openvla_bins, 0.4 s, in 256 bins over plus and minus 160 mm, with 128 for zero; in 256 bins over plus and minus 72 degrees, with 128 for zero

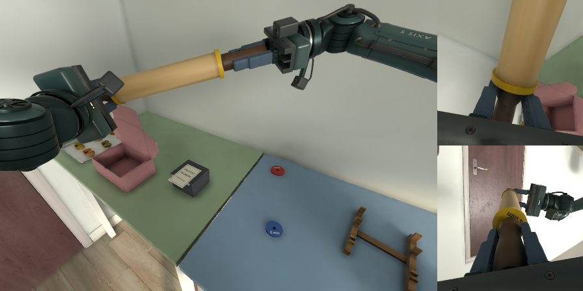R 37 -172 362, -97 25 4, 16 75 -64, 31. L -229 -109 376, -7 -47 88, 25 84 47, 32. Base. Head -6 34. Camera 584, 0 -82 -57

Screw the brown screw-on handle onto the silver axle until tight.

128 128 128 48 149 132 58 128 128 128 128 128 128 1 128 128 128 128 128
